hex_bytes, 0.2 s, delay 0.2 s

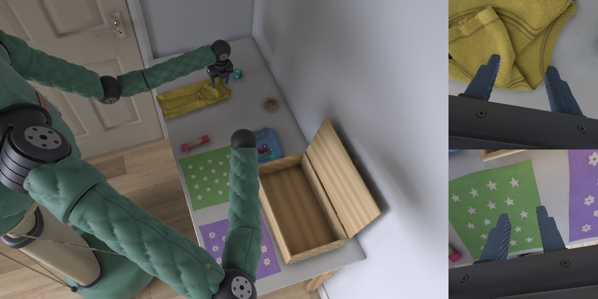R 57 1203 614, 0 100 0, 29 0 -96, 33. L -29 1322 1145, -3 100 -1, 92 3 39, 56. Base. Camera 2155, -1 86 51, 100 1 0

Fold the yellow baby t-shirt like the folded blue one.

800800800800800800B2A81D80988086180880675E800800800
